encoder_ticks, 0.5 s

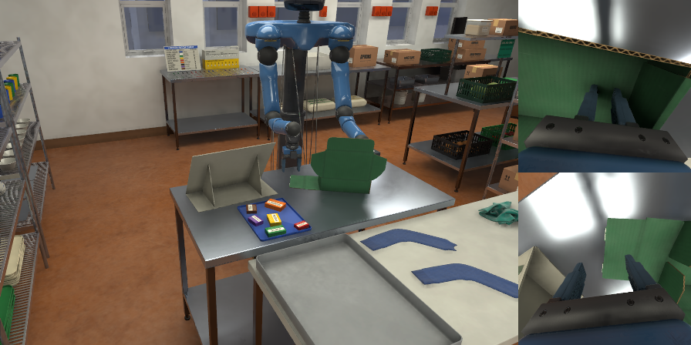R joints -8 15 90 0 -105 9, 522 -155 75, -1 0 -100, 2 100 0, 72. L joints -3 29 59 0 -87 -13, 609 183 20, 2 -1 -100, 28 96 0, 28. Torso joints 808. Base. Camera 2341 -632 927, -89 15 -42, 16 99 2
1961,2220,3072,2049,850,2150,72,2009,2380,2714,2053,1062,1904,28,808,0,0,2048

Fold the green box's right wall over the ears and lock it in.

1996,2202,3064,2045,876,2282,72,2001,2388,2660,2047,1094,1913,28,808,0,0,2048
